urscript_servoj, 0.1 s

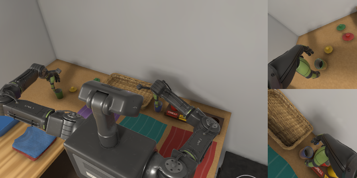R joints 75 11 -73 91 43 -84 57, 532 59 82, 1 -1 -100, 96 28 1, 69, tips 15 5 125, 24 89 125, 6 89 125, -10 40 66, -21 39 60. L joints 54 111 -65 89 91 -45 17, 333 683 112, 0 0 -100, -85 -52 0, 72, tips 15 -3 124, 24 -90 126, 6 -90 125, -10 -40 66, -21 -39 60. Torso joints 331. Base. Camera -290 -307 971, 63 41 -66, 51 -86 -5
servoj([1.3080, 0.1864, -1.2756, 1.5863, 0.7443, -1.4661, 0.9980]) # right
rq_move(71) # right
set_thumb([0.015, 0.005, 0.125]) # right
set_index([0.024, 0.089, 0.125]) # right
set_middle([0.006, 0.089, 0.125]) # right
set_ring([-0.010, 0.040, 0.066]) # right
set_little([-0.021, 0.039, 0.060]) # right
servoj([0.9459, 1.9292, -1.1392, 1.5587, 1.5959, -0.7857, 0.2982]) # left
rq_move(65) # left
set_thumb([0.015, -0.003, 0.124]) # left
set_index([0.024, -0.090, 0.126]) # left
set_middle([0.006, -0.090, 0.125]) # left
set_ring([-0.010, -0.040, 0.066]) # left
set_little([-0.021, -0.039, 0.060]) # left
set_torso([0.331])
set_base([0.000, 0.000, 0.0000])

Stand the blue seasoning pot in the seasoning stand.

servoj([1.2989, 0.1889, -1.2804, 1.5863, 0.7382, -1.4555, 0.9931]) # right
rq_move(70) # right
set_thumb([0.015, 0.005, 0.124]) # right
set_index([0.024, 0.088, 0.125]) # right
set_middle([0.006, 0.088, 0.125]) # right
set_ring([-0.010, 0.040, 0.065]) # right
set_thumb([0.015, -0.004, 0.124]) # left
set_index([0.023, -0.090, 0.126]) # left
set_ring([-0.010, -0.040, 0.067]) # left
set_little([-0.020, -0.039, 0.060]) # left
set_base([0.000, 0.000, 0.0001])
